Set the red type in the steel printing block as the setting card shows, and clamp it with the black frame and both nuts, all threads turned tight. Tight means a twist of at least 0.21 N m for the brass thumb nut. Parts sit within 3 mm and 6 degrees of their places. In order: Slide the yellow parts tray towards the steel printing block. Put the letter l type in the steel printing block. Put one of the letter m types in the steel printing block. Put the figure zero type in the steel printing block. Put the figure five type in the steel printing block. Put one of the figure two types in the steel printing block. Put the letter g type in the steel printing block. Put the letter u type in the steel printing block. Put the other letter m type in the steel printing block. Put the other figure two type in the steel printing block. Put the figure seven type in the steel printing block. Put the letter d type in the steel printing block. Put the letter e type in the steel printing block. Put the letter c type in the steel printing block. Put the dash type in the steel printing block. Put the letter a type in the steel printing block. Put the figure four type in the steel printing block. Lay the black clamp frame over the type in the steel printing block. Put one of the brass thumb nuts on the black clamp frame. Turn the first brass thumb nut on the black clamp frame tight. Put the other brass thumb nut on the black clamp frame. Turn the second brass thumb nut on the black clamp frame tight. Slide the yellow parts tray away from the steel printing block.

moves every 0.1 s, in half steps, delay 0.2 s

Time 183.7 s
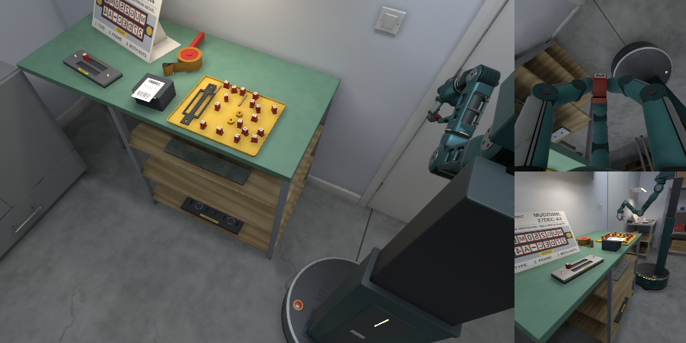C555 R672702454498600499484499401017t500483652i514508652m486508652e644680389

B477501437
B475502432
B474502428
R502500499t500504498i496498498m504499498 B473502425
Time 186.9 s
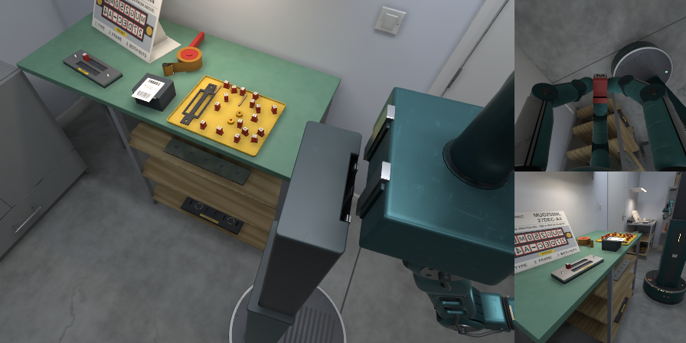C555 R680703286498600502401499488017t500483652i514508652m486508652e608680295

Ri495498498m504499498 B442500491
Ri495498498m505499498 B438500490
Ri495498498m505499499 B435500487
Ri495498498m504499499 B434501485
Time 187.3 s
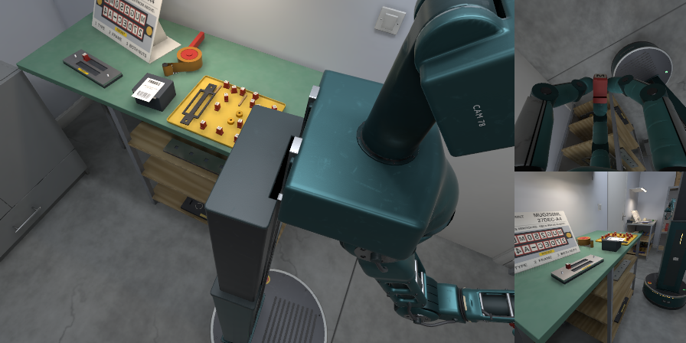C555 R655702289499600502400499492017t500483652i514508652m486508652e584680300

Ri495498498m505499498 B435501485
Ri495498498m505499498 B437500487
Ri495498498m505499498 B440500488
Ri495498498m504499498 B446500487
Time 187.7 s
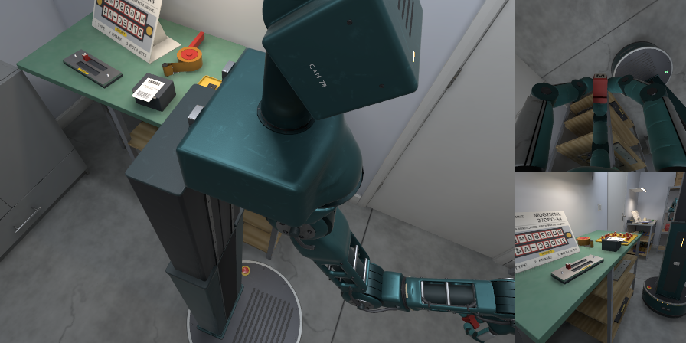C555 R626702292499600502400499497017t500483652i514508652m486508652e556680307

Ri495498498m504499498 B454500489
Ri495498498m505499498 B462500491
Ri495498498m505499498 B471500492
Ri495498498m505499498 B481500495
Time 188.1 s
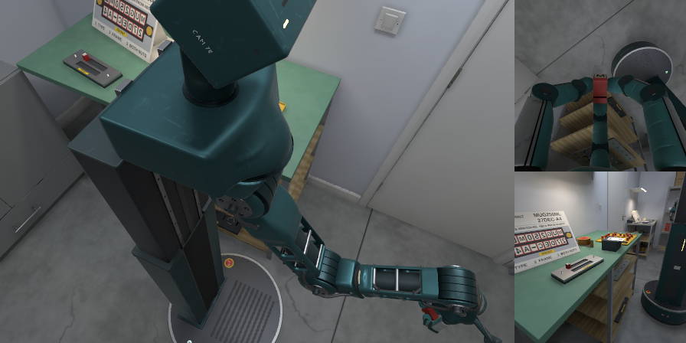C555 R603702296499600502400499501017t500483652i514508652m486508652e536680313

Ri495498498m505499498 B491499498
Ri495498498m505499498
Ri495498498m505499498
Ri495498498m505499498
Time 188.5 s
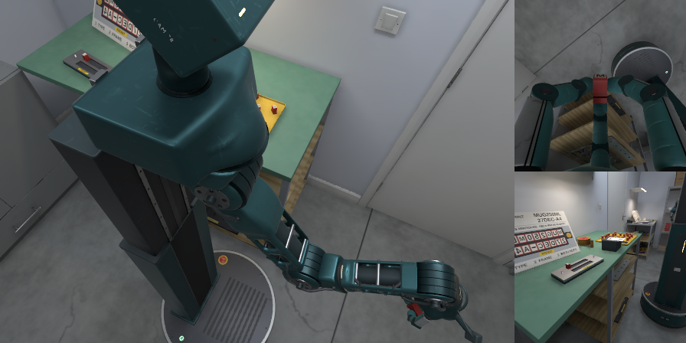C555 R600702298499600502400499501017t500483652i514508652m486508652e531680315

Ri495498498m505499499
Ri495498498m505499499
Ri495498498m505499498
Ri495498498m505499498
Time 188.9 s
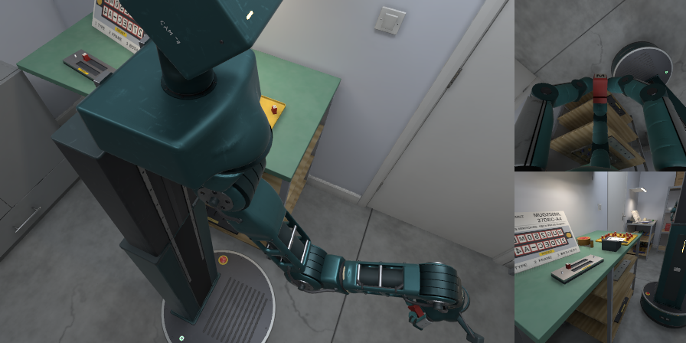C555 R601702297499600502400499501017t500483652i514508652m486508652e531680315

Ri495498498m505499498
Ri495498498m505499498
Ri495498498m505499498 B500500500
R498488501i495498498m505499498
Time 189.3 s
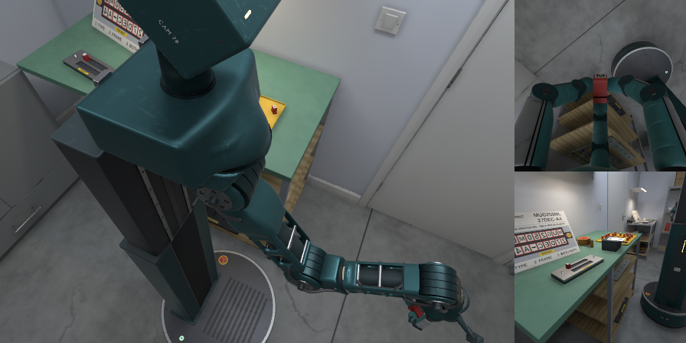C555 R601702297499600502400499501017t500483652i514508652m486508652e531680314

R500474500i495498498m505499498
R500478500i495498498m505499498
R500492500i495498498m505499498
Ri495498498m505499498
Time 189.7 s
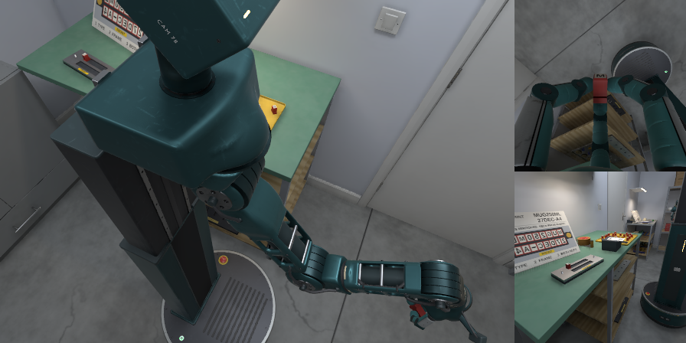C555 R601698297499600502400499501017t500483652i514508652m486508652e533679314

Ri495498498m505499498
Ri495498498m505499498
Ri495498498m505499498 B496500502
Ri495498498m505499498 B489500507
Ri495498498m505499498 B479500512
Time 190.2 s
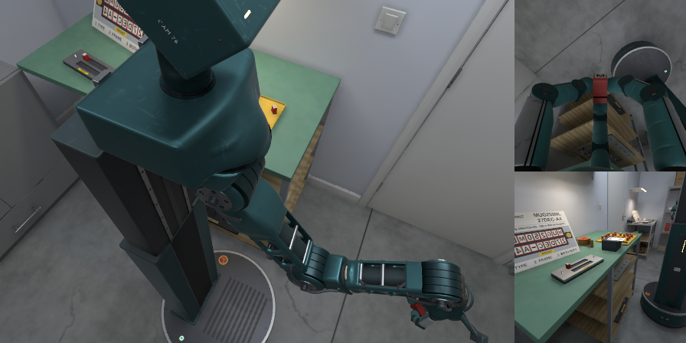C555 R600699297499600502400499501017t500483652i514508652m486508652e532679314

Ri495498498m505499498 B469500517
Ri495498498m505499498 B461499521
Ri495498498m505499498 B453499526
Ri495498498m505499498 B447499529
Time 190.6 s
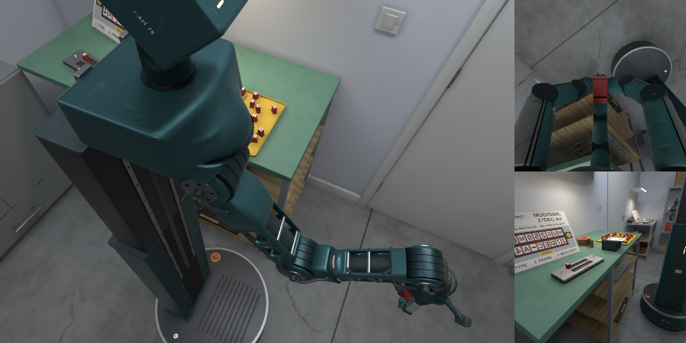C555 R591699309499600502400499496017t500483652i514508652m486508652e522679323

R498498501i495498498m505499498 B441499532
Ri495498498m505499498 B437498536
Ri495498498m505499498 B434498538
R498498502t500503499i495498498m505499498 B433498538
